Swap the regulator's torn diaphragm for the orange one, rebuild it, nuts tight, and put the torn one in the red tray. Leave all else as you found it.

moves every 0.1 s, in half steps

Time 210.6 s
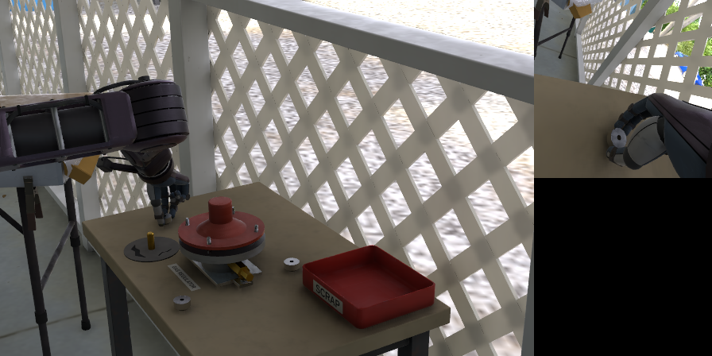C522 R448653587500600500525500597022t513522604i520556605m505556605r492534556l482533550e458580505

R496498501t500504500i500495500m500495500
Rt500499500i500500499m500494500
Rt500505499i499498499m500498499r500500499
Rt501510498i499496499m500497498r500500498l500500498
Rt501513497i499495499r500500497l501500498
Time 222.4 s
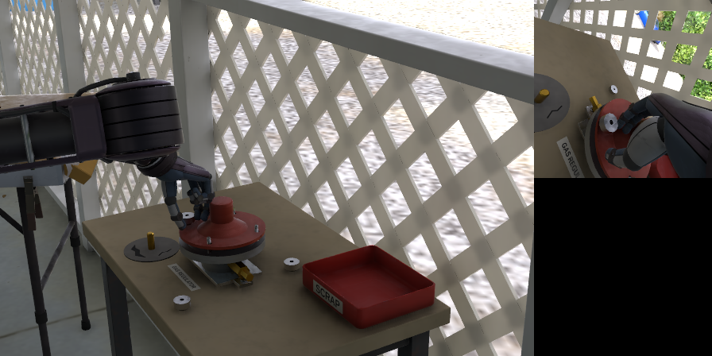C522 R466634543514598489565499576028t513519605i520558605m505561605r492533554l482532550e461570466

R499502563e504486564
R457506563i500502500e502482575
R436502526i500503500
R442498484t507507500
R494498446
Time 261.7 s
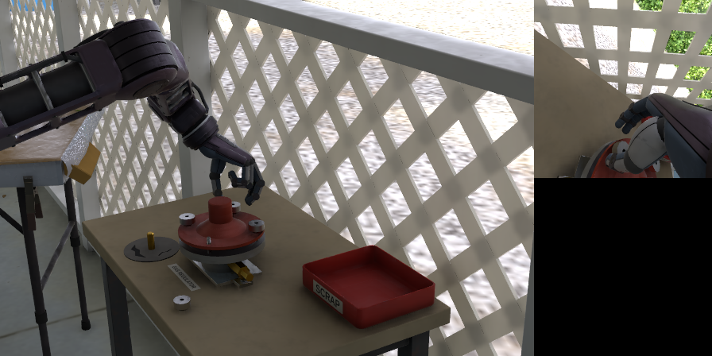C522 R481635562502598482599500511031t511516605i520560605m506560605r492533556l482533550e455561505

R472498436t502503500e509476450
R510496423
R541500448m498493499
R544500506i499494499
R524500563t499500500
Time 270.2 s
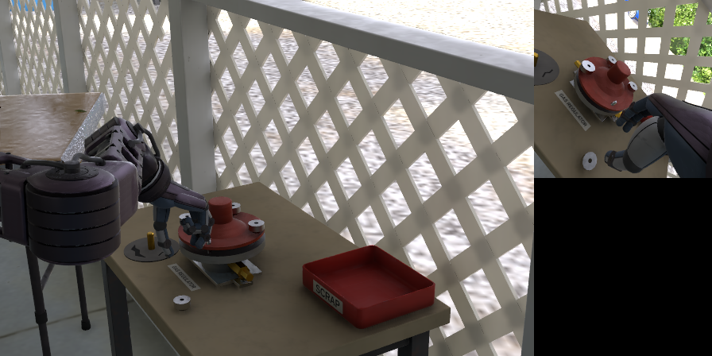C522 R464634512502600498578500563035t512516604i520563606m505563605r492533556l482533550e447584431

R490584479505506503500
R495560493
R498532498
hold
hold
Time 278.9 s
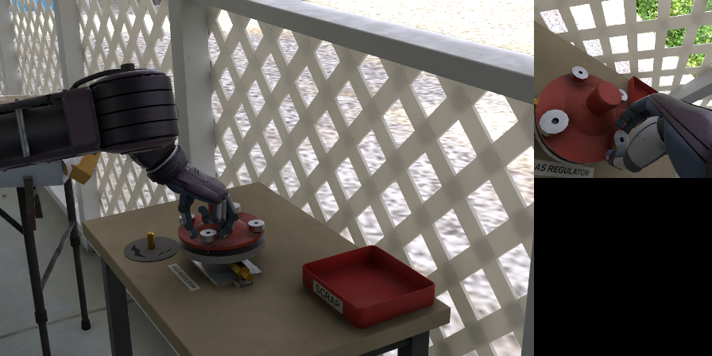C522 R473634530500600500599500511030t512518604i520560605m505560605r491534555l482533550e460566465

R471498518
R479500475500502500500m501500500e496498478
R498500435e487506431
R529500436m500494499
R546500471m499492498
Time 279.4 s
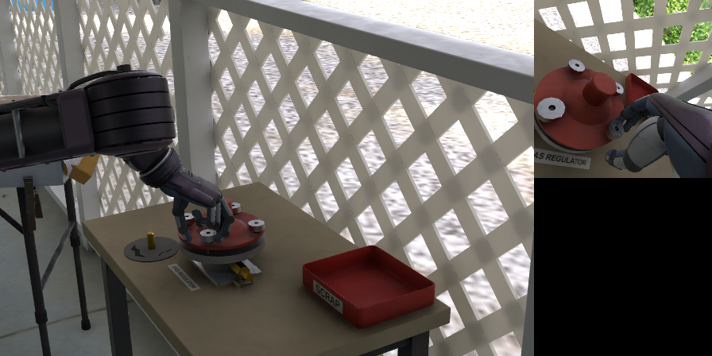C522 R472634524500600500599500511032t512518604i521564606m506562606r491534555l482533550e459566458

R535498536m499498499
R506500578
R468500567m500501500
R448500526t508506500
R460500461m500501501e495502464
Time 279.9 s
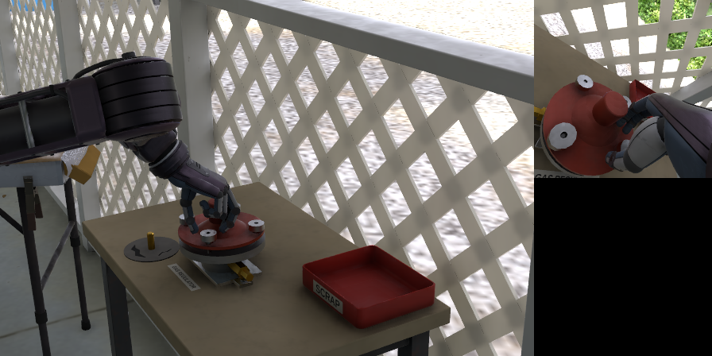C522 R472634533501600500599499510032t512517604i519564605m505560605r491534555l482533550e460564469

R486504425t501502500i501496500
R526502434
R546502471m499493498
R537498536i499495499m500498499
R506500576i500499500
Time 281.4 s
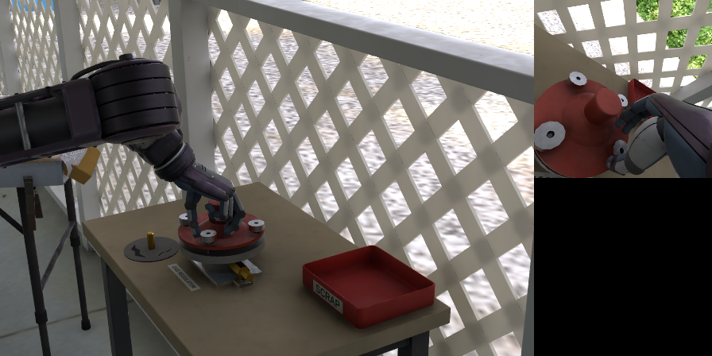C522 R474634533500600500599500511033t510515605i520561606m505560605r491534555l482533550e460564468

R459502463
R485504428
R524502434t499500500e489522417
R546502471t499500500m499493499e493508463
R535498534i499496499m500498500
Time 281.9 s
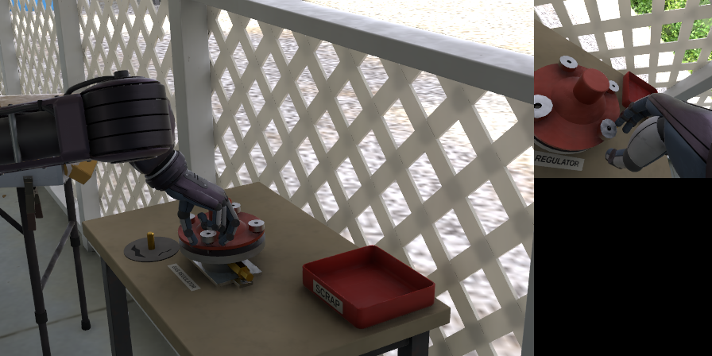C522 R474634523500600500599500511030t513518604i520561606m505561605r491534555l482533550e459567458

R506500576
R468500567
R448500528t509506500
R459502463t504504500
R486504427t501501500i501496500e489518421
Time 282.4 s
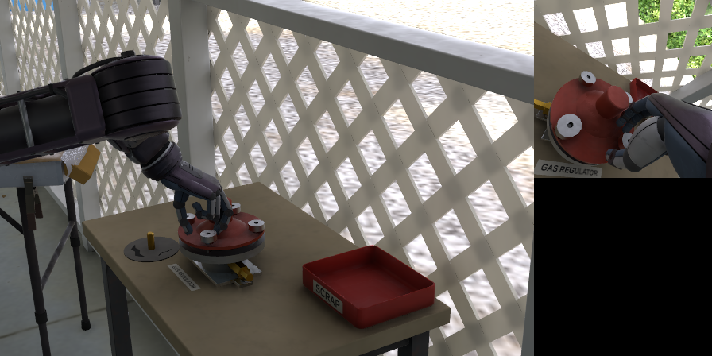C522 R470634532501600500599499511031t513518604i520561605m506564606r491534555l482533550e460564467

R526502434
R546500471m499493499
R535498534m500498500
R506500576
R467502565m500501500
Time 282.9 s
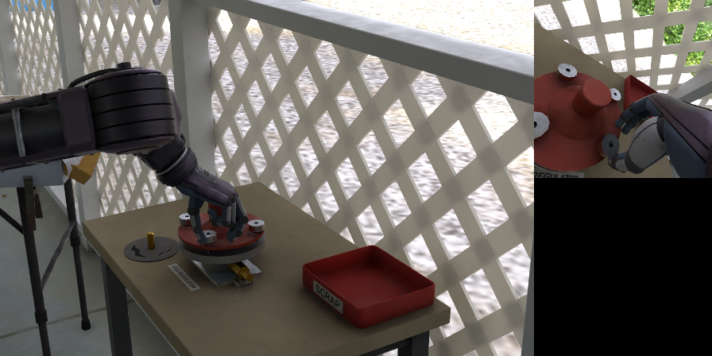C522 R476634529500600500599500511034t504513604i520560605m506560605r491534555l482533550e460565464

R446500528t509506501e503486536
R459500465
R485504428t501501500
R524504434
R546502465m499493499
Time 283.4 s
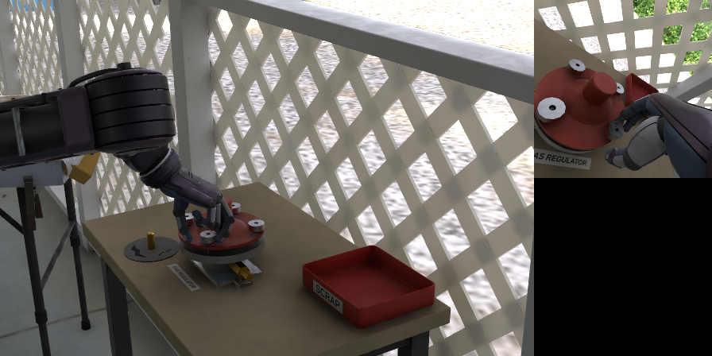C522 R472635525500600500599500511032t513518605i521564606m506562606r491534555l482533550e459566459

R540498495m500498500
hold
R502500502
hold
hold
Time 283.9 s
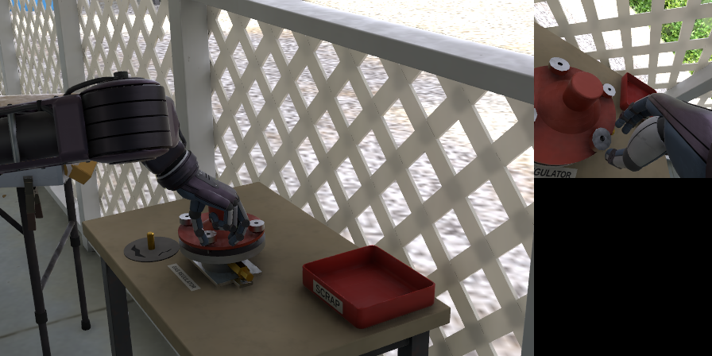C522 R477635524500600500599500511029t513518605i520560605m506560606r491534555l482533550e459567457

hold
R494500542
R484500576e512472585
R462500568e507474584
R447498530t509506500
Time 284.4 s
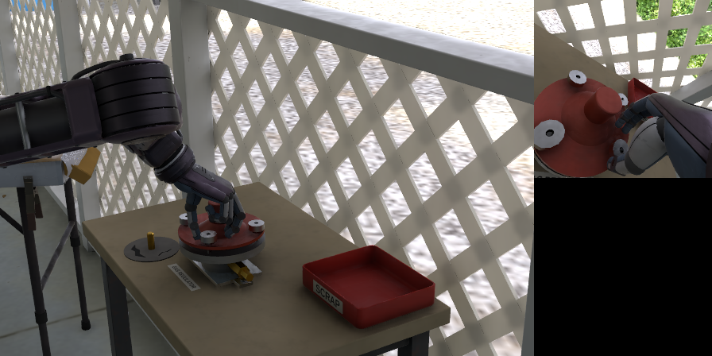C522 R474634532501600500599499511033t510514605i520560605m506560606r491534555l482533550e460563469

R459500465
R486504427t501501500
R526504434m499497499
R544502474t499500500m498493498
R535498536m499498499
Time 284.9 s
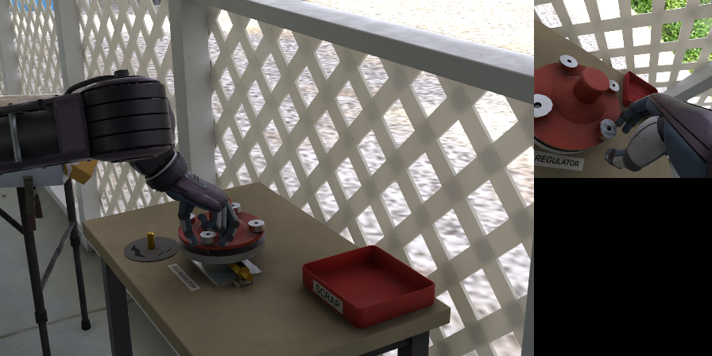C522 R474635523500600500599500511030t513518604i520561605m505560605r491534555l482533550e459567458

R506500576e511474579
R467500565m500501500
R448500528t509506500
R457502465
R485506428t501501500
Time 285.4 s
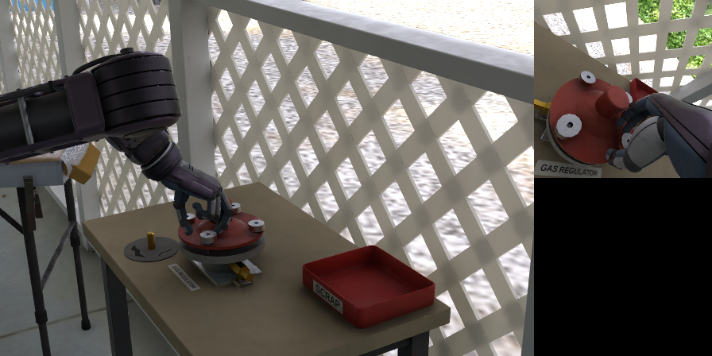C522 R470634532501600500599499511032t513518604i520562605m506564606r491534555l482533550e460563468

R524504434
R546502471m500493499e493510465
R535498534m500498500e505486536
R506498576e511476579
R468500567e508480574
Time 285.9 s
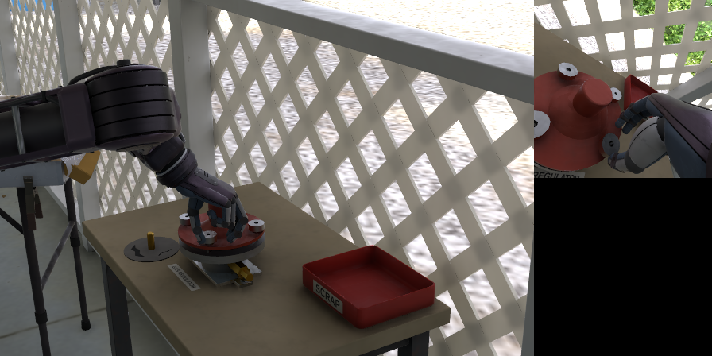C522 R476635529500600500599500511034t505513604i520560605m505560605r491534555l482533550e460564465

R448500526t508506500
R457502465
R485504428t501501500
R524504434
R546502471m499493499
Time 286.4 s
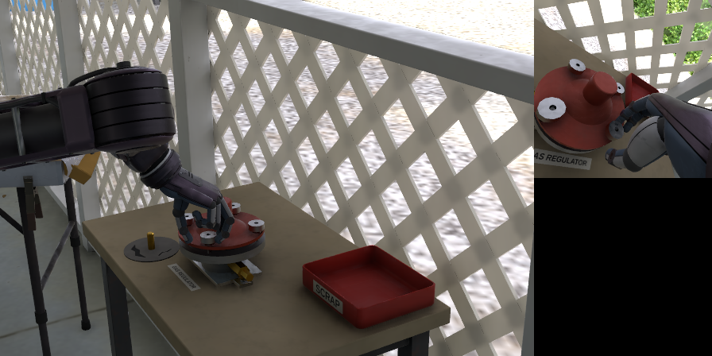C522 R472635525500600500599500511032t513518604i521564606m505562605r491534555l482533550e459566459

R535498534m500498499e505488538
R506500576m501500500e511476581
R468500567m500501500e508478574
R448500526t508506500e502490534
R457502463t503504500
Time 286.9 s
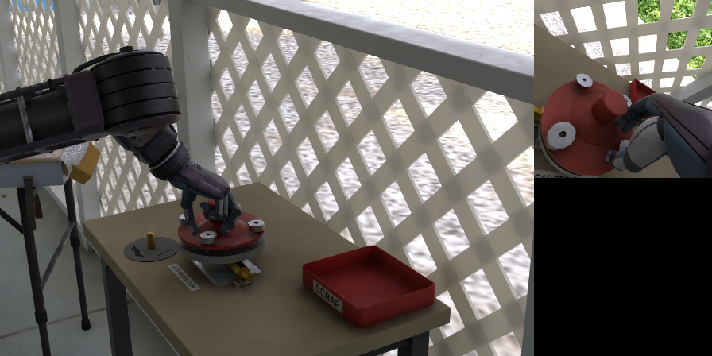C522 R472634533501600500599499510033t512517604i518565606m505560605r491534555l482533550e460562470

R485506428
R524504434
R546502471t499500500m499493499
R535498534m500498500
R506500576e509476584
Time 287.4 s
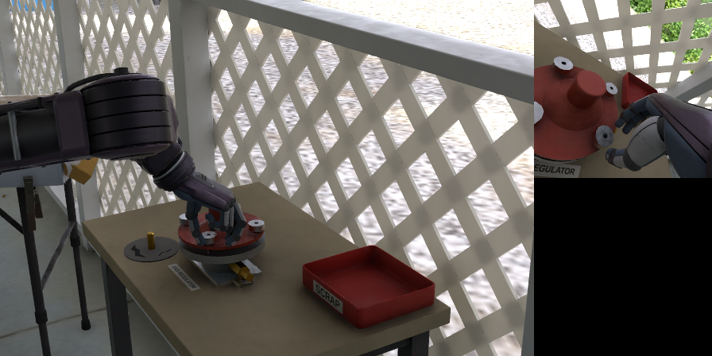C522 R476635525500600500599500511029t512518604i520560605m505560605r491534555l482533550e459566460

R467502565
R446500528t509506500
R457502465
R484506428t501501500
R524504434
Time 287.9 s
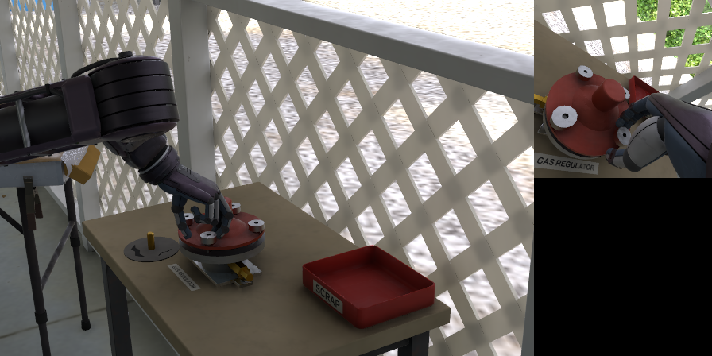C522 R470635528501600500599499511033t513519604i521563606m506566606r491534555l482533550e459564463

R546502471m499493498
R535498534m500498499e505486536
R506500576m501500500
R466500567m500501501
R446500528t511505501
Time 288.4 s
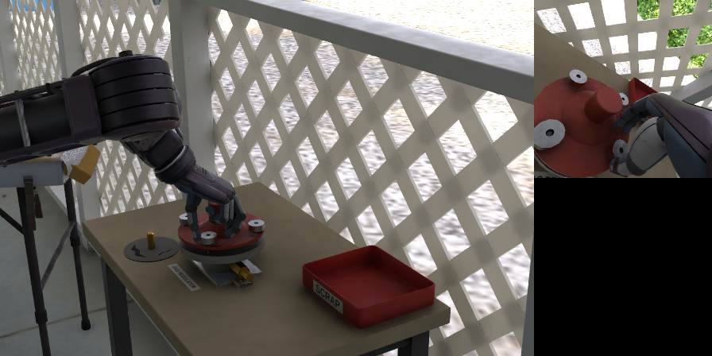C522 R475635533501600500599499511033t508514604i519561605m506560605r491534555l482533550e460563469

R457504465
R484506428t502501500
R524504434e489520419
R546502463t499500500m499493498
R539498493m500498499
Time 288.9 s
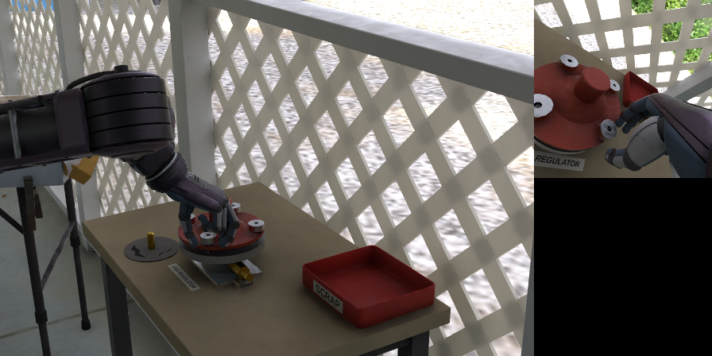C522 R475635523500600500599500511030t513518605i520561605m505561606r491534555l482533550e459566458

hold
hold
hold
hold
hold
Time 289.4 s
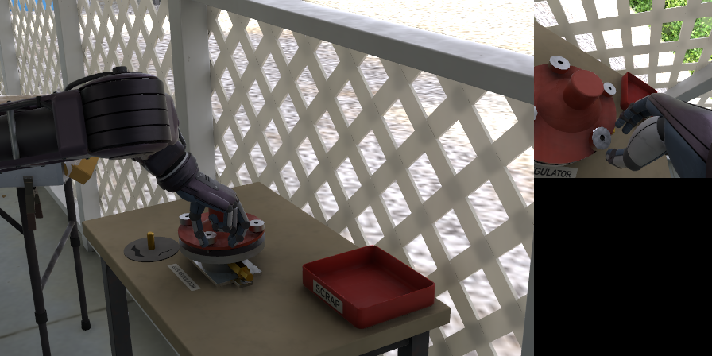C522 R477635523500600500599500511029t512518605i520560605m505560605r491534555l482533550e458566458

R494500542
R486500576
R462500568
R445498531t513502501e501486536
R458502469t511505500
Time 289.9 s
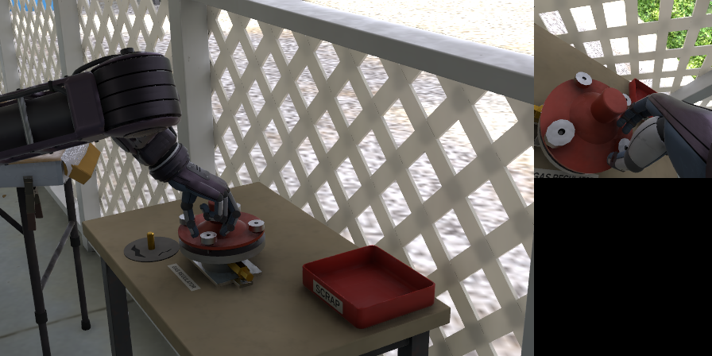C522 R472634533501600500599499510032t511517605i518565606m505560605r491534555l482533550e460562470

R487506429t503501500
R526504434t499500500
R545502469t498500500m499493499
R535498534
R508500578m499500500e511476583
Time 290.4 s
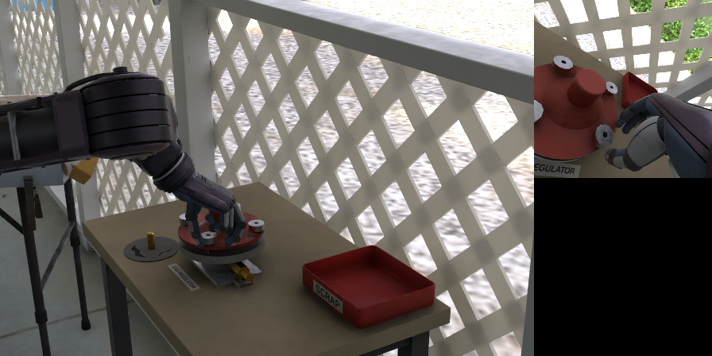C522 R476635525500600500599500511029t512518605i520560605m505560605r491534555l482533550e459565461

R483500560m500501500e506478566
R473498519t509506500
R478502482t505506500i501500500
R489502472t501502500
R496500480
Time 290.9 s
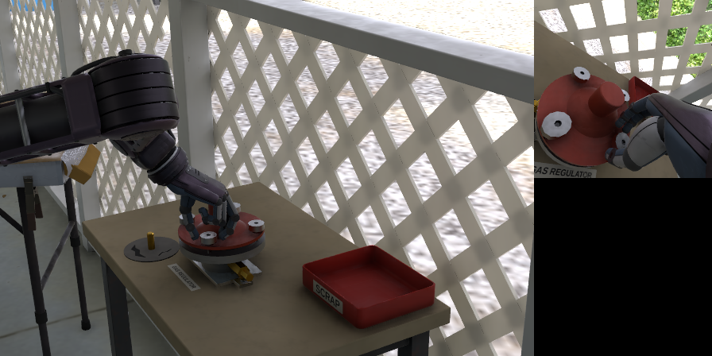C522 R473635530500600500599500511029t513519605i520561605m505561605r491534555l482533550e460563466

Rt499499500
R498500498
hold
hold
hold
R498482500500498500500
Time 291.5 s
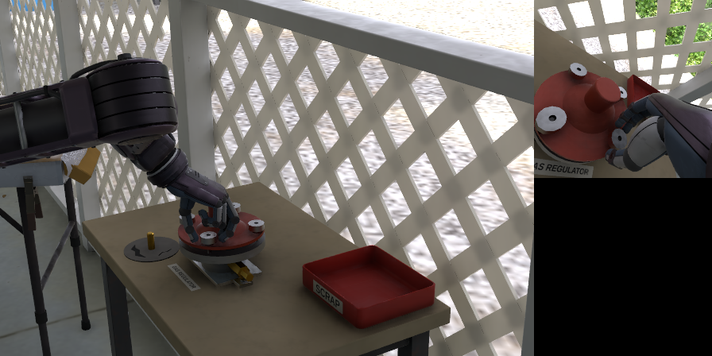C522 R473635529500600500599500511030t512518605i520560605m505561605r491534555l482533550e459564465

R500466502500496500500
R507458507500484500500
R518466511500470500500
R527474515500462498500
R534482518500460498500e498522468
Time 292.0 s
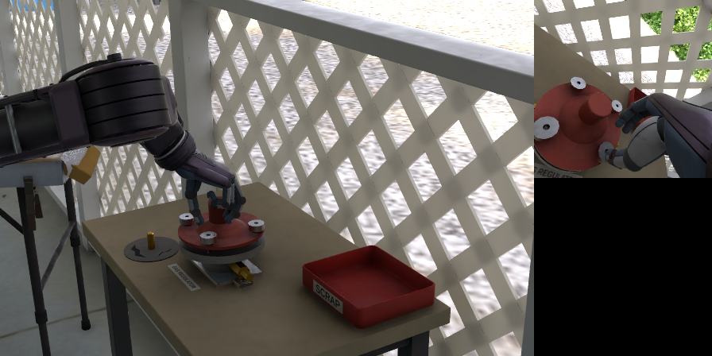C522 R476628530500600500596500527030t512518605i520560605m505561605r491534555l482533550e458563459

R534488520500460500500e500526476
R534494520500458500500e500528480
R536496520500458500500e501526486
R537496522500458500500e502524491
R537500522500460500500e506528497
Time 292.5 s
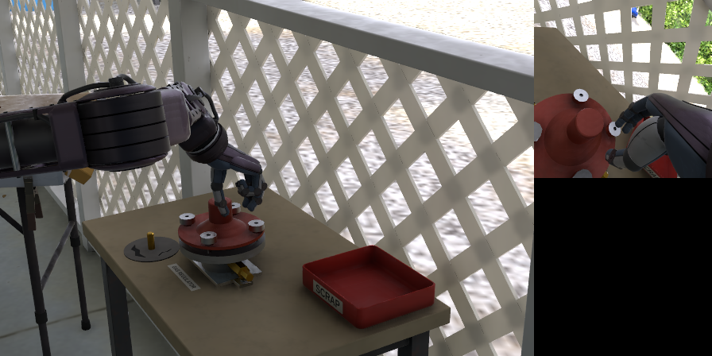C522 R485626535500600500582500558030t512518605i520560605m505561605r491534555l482533550e458568455

R534506520500460498500e504522499
R527520515502466498500e505520503
R518532511502474498500
R507538505500484500500
R500538502
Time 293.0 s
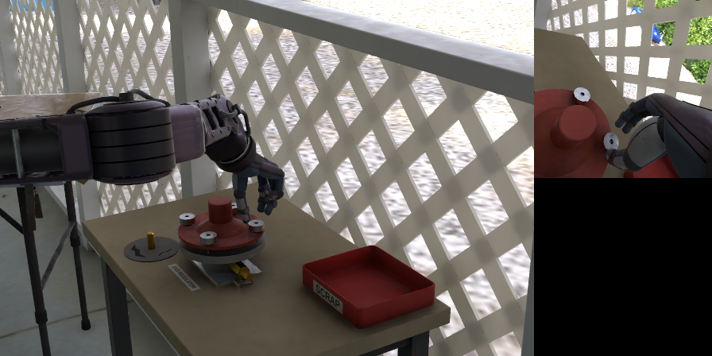C522 R491632538500600500565500576030t512518605i520560605m505561605r491534555l482533550e460573457

R496526501
hold
hold
hold
R491498506
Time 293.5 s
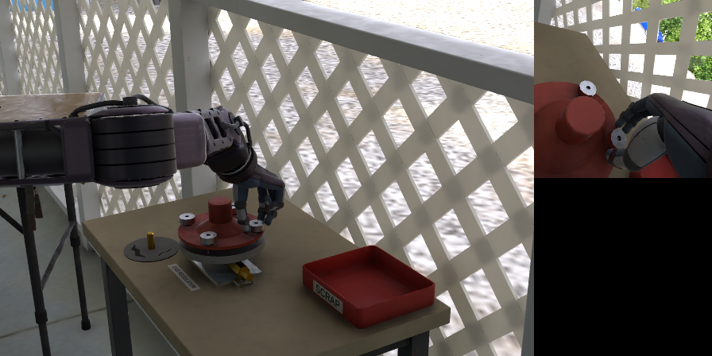C522 R491635538500600500564500577030t512518605i520560605m505561605r491534555l482533550e460574457

R484498511
R469498508
R466500494
R500498467
R542498452m500497500
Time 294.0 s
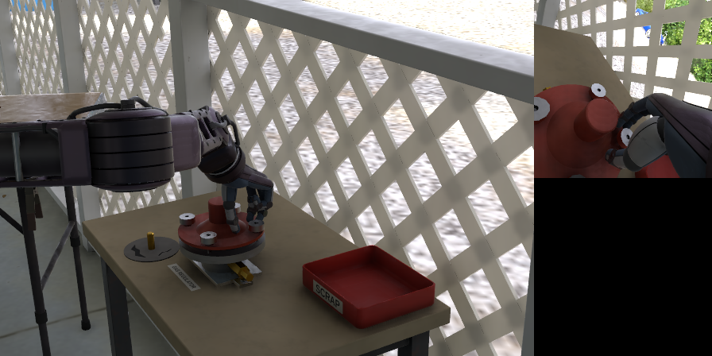C522 R488635537500600500564500577034t512518605i520561605m507568606r491534555l482533550e459575455

R564500474500502500500m499493499
R553502513m499491498
R502500555i498496500m499498499
R453498564i499499500
R432498527m500502500
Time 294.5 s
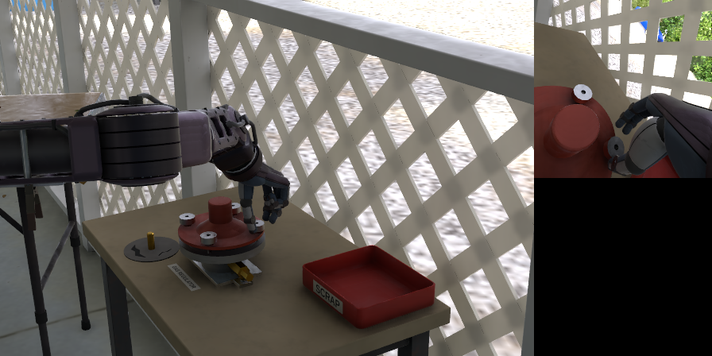C522 R491635542500600500564500576035t507512605i520560605m505559605r491534555l482533550e461575460

R442496484t508506500
R496498446
R543498437t501502500
R566500472m499496500
R555502512t499500500m499491499
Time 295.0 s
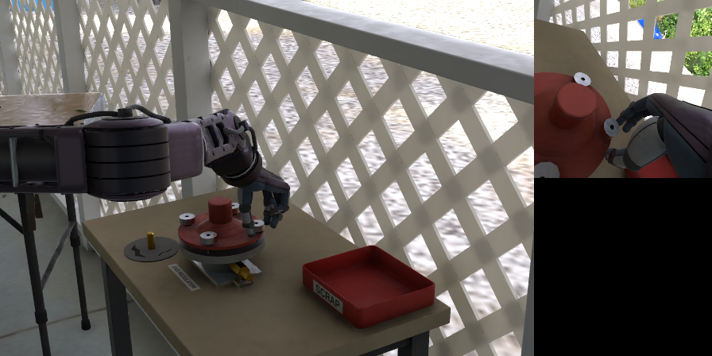C522 R495635535500600500564500577030t513519605i520562606m505562605r491534555l482533550e459576453

R503500552m500497500
R455498563i500499500m500499500
R447498532m500501500
R465496496t510504501
R495498474t509507500
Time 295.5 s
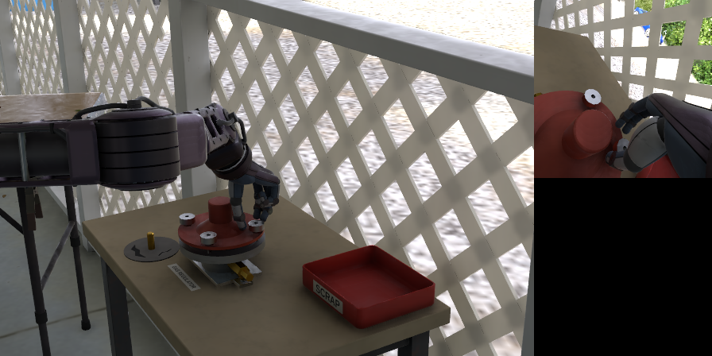C522 R489635541501600500564500577030t512517605i520560605m505560605r491534555l482533550e461576459

R511500473t503502500e494498479
R514500485t500501500
Rt499500500
R498498500
hold
hold
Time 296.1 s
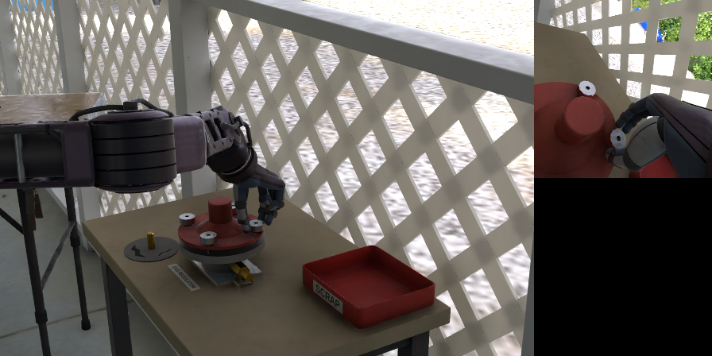C522 R491635538500600500564500576029t513519605i520560605m505560605r491534555l482533550e460575457

R498478500
R494456501500500498500
R475432509497500494500
R450424515492500491500
R419436525490500490500
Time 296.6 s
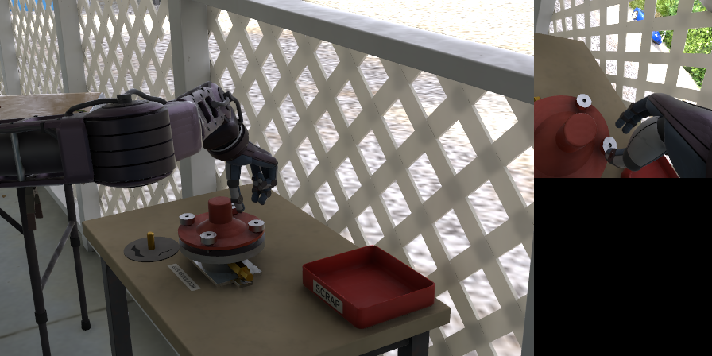C522 R488624539503600498564500576029t513519605i520560605m505560605r491534555l482533550e459572456

R398460531490500490500e502466532
R388496535490500490500e505468550
R396526533490500490500
R423556524492500491500
R456570514495500493500
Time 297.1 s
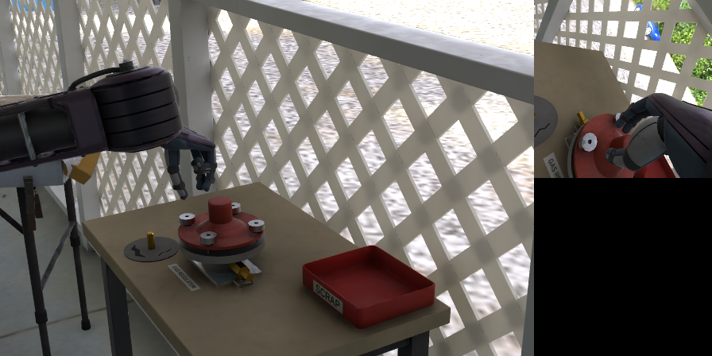C522 R465624546512599490565500576029t513519605i520560605m505560605r491534555l482533550e461567468

R483566505
R492552501
R496530501
hold
hold
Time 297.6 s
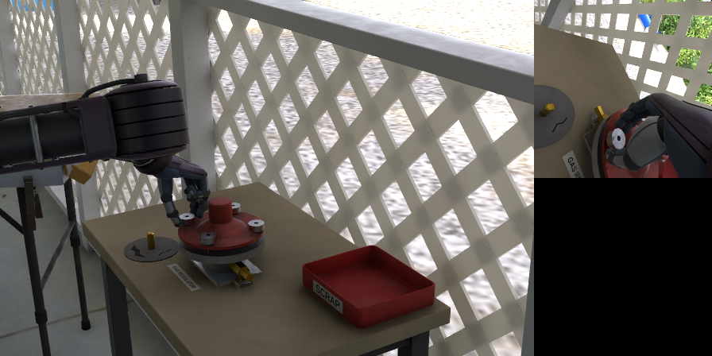C522 R463635547514598489565499576029t513519605i520560605m505560605r491534555l482533550e462571472

hold
R491498506
R483498509
R469498508
R466498494
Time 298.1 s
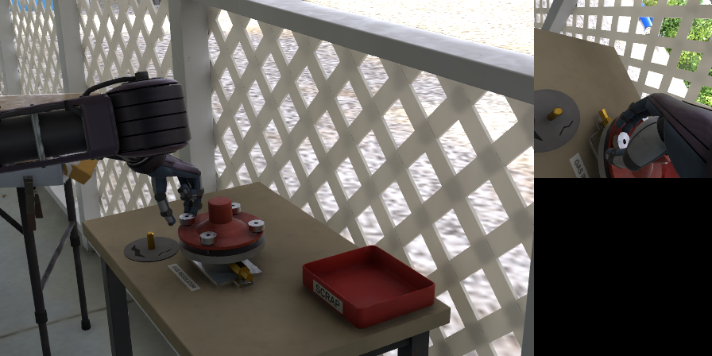C522 R460635548514598489565499576029t513519605i520560605m505561605r491534555l482533550e462571474

R500498469498500500500e498498466
R542498452e494504434
R564500474m499494499e496502454
R553502513m499492499e501500504
R507502552i499495500m500498500e505494558
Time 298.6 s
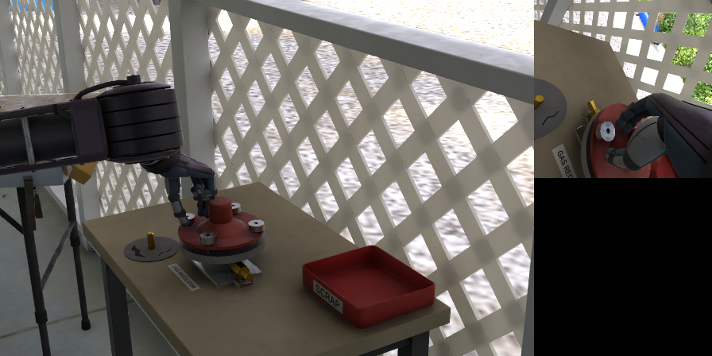C522 R467634545514598489564499576029t513519605i520561605m505559605r491533554l482533550e461571468

R463508562i500499500e504490575
R438506528m500501500
R443498486
R492498447t504505500
R544498439t501501500
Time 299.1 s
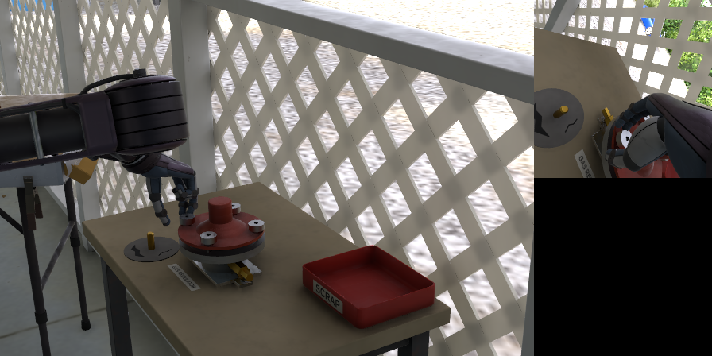C522 R460635546514598489564500577033t513518605i520560606m507567607r491534555l482533550e462571473

R566500472
R553500513m499493498
R507500550i499495499m500498499e504488554
R465508561i500499500e503484573
R454506535
